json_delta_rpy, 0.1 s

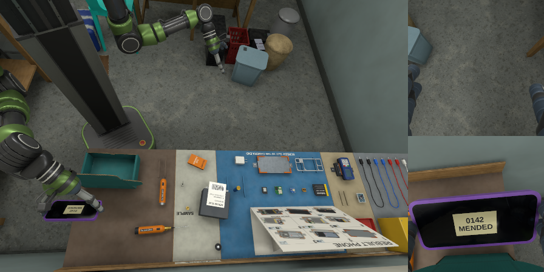R 603 -176 259, 43 -27 -86, -53 -85 0, 126, tips 0 -80 143, 12 78 145, -12 78 145. L 247 663 178, 25 53 -81, 80 -58 -13, 126, tips 0 75 145, 12 -74 147, -12 -74 147. Base. Camera 812 67 958, -28 31 -91, 53 84 12

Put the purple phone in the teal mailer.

{"right": {"position": {"x": -11.8, "y": 11.2, "z": 15.7}, "rotation": {"roll": -1.6, "pitch": -2.1, "yaw": -0.1}}}
